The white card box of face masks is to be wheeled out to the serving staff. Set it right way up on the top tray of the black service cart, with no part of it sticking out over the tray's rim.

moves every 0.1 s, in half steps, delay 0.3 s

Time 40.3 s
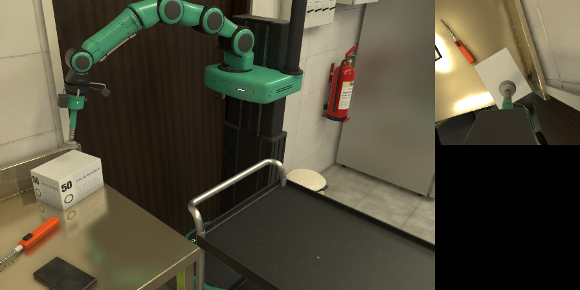C526 R386633519482598487443501583040e458533569

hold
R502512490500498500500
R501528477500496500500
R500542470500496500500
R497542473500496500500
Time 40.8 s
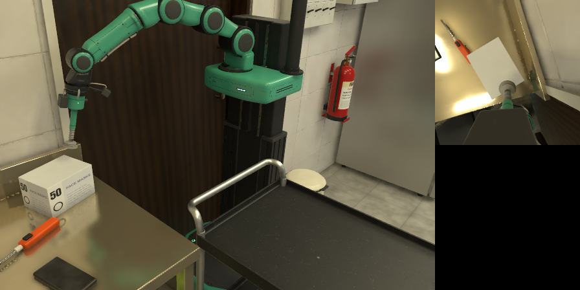C526 R386633519481597487443500582040e458533569

R496540481
R496534490499498501460
R496528496
R497522500
R499514501
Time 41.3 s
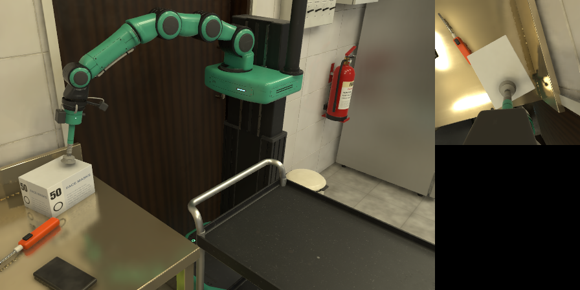C526 R385644512482598487441500581040e457544564

hold
hold
R490502495
R492492497
R497476500
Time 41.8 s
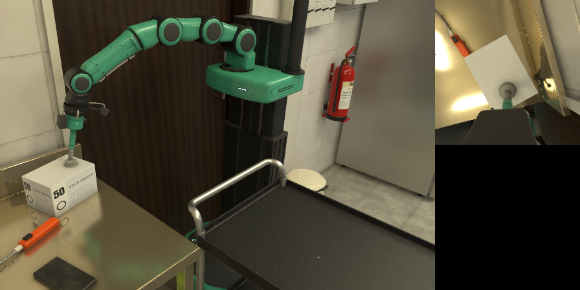C526 R386647512482598487441500580000e456549564

R504458504
R511448509
R516448515
R518454516
R511472512
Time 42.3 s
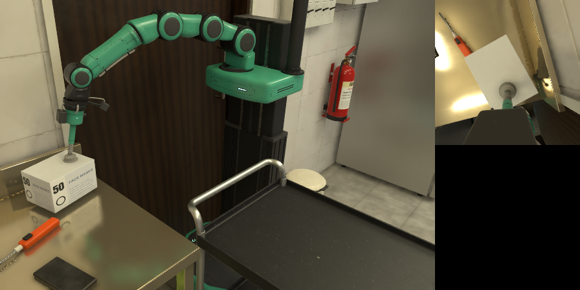C526 R386643512482598487441500580000e456545564

hold
hold
R494500497
hold
hold
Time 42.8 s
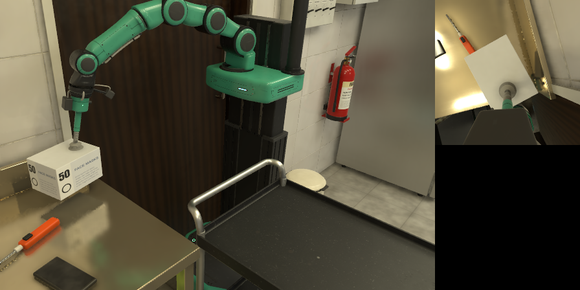C526 R390634516482598487441500580000e459534566

R494500497
R492500497
R492500497497500503500
hold
hold
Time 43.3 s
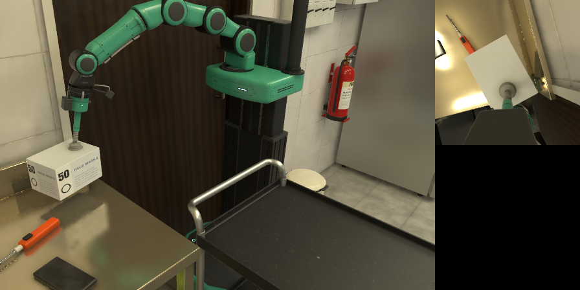C526 R390634515482598487441500580000e459534566

hold
R520490492499496501500
R547478483499492501500
R574466477500488500500
R589464475500486500500
